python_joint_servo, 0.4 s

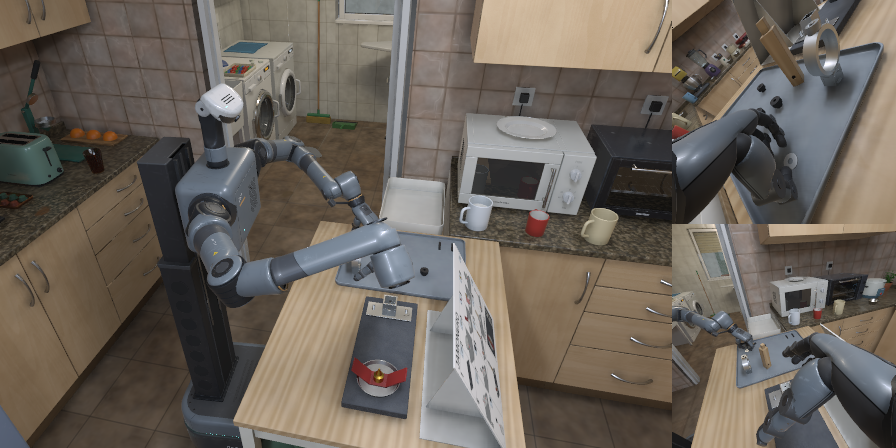R joints 65 78 -36 72 138 -98 -12, 544 -321 298, -49 43 -76, 66 75 0, 96, tips 17 -13 122, 29 106 123, 6 107 125, -18 107 121. L joints 21 71 -39 132 49 -55 28, 494 167 15, 0 0 -100, -81 58 0, 16, tips 17 -24 108, 26 -69 109, 6 -44 75, -13 -40 66. Torso joints 662. Base. Camera 551 -1178 1005, -10 82 -56, 99 12 0
right.servo_j([1.134, 1.365, -0.637, 1.248, 2.407, -1.712, -0.202])
right.gripper.move(0.096)
right.move_thumb(0.017, -0.013, 0.122)
right.move_index(0.029, 0.106, 0.123)
right.move_middle(0.006, 0.107, 0.125)
right.move_ring(-0.018, 0.107, 0.121)
left.servo_j([0.363, 1.239, -0.683, 2.307, 0.856, -0.954, 0.486])
left.gripper.move(0.016)
left.move_thumb(0.017, -0.024, 0.108)
left.move_index(0.026, -0.069, 0.109)
left.move_middle(0.006, -0.044, 0.075)
left.move_ring(-0.013, -0.040, 0.066)
torso.move(0.662)
base.move(0.000, 0.000, 0.000)

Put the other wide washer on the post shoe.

right.servo_j([1.135, 1.364, -0.637, 1.247, 2.406, -1.712, -0.202])
right.move_index(0.029, 0.106, 0.124)
left.servo_j([0.349, 1.223, -0.699, 2.294, 0.826, -0.941, 0.484])
left.gripper.move(0.017)
left.move_thumb(0.017, -0.023, 0.108)
left.move_middle(0.006, -0.044, 0.074)
